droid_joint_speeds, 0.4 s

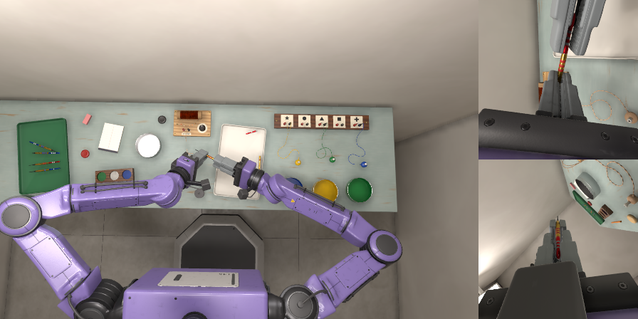R joints 64 64 91 126 35 -2 -23, 461 -28 158, 41 89 -17, -56 10 -82, 13. L joints 110 42 64 130 31 56 -17, 481 24 153, 59 -41 -69, -69 19 -70, 6. Torso joints 724. Base. Camera 341 -89 1169, 13 -1 -99, 2 -100 1

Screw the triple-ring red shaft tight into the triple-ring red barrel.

[0.03, -0.01, -0.04, 0.01, 1.05, -0.02, 1.18, 1.00, 0.00, 0.00, 0.00, 0.00, 0.00, 0.00, 0.00, 1.00, 0.000, 0.000, 0.000, 0.000]
